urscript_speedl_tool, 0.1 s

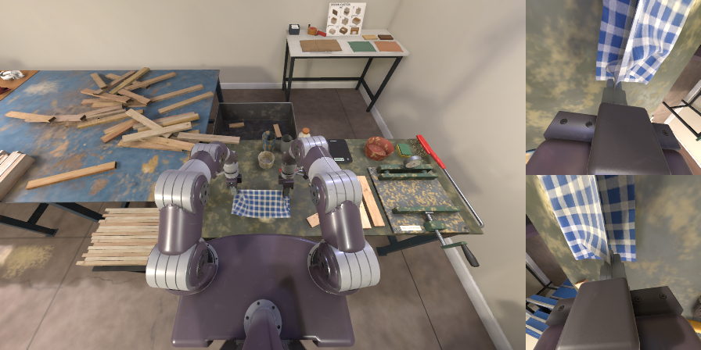R 125 847 424, 1 95 -32, -2 32 95, 4. L -152 847 431, 0 95 -31, 1 -31 -95, 2. Base. Head 0 57. Camera 1693, 0 84 54, 100 0 0

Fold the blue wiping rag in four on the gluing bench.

speedl(in_tool([0.001, 0.027, 0.023, 0.11, 0.00, 0.00]), a=5) # right
rq_move(255) # right
speedl(in_tool([-0.004, -0.042, 0.027, -0.07, 0.00, 0.00]), a=5) # left
rq_move(252) # left
set_base([0.000, 0.000, 0.00])
set_head([0.00, 0.00])
